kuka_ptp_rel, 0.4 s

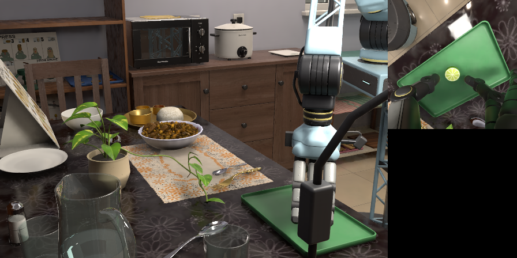R joints -45 49 15 93 -17 39 -4, 475 600 47, 1 2 -100, 30 95 3, 56, tips 0 -41 176, 30 124 157, 0 38 178, -30 122 159. Torso joints 476. Base. Camera 782 1501 500, -5 -95 -30, -100 6 -1

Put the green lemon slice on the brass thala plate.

PTP_REL {A1 -0.18, A2 0.80, A3 -0.24, A4 -0.12, A5 -0.19, A6 -0.71, A7 0.14}
GRIP(47.8)
SET_thumb({thumb_x 0.0, thumb_y 2.4, thumb_z -0.2})
SET_index({index_x 0.0, index_y 0.2, index_z -0.1})
SET_middle({middle_x 0.0, middle_y -1.9, middle_z 0.2})
SET_ring({ring_x 0.0, ring_y -0.4, ring_z 0.6})
